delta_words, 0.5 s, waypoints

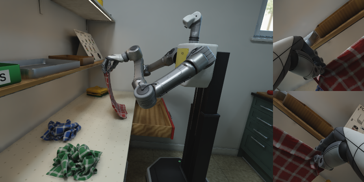R -206 154 1284, -43 90 -5, -90 -43 -9, 0, tips 19 51 131, 26 62 137, 7 58 136, -11 51 131. L -193 153 1010, -44 90 -1, 90 44 3, 0, tips 17 -44 134, 26 -53 135, 9 -58 136, -11 -51 132. Base. Camera 1313, 2 26 97, 100 -7 0

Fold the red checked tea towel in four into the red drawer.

R left 19 up 47 near 14 tipleft 2t503528484i494474488m499487494r500500500 L left 11 up 47 near 23 tipleft 2t506461478i493521489m497514493r500500500 B500500500
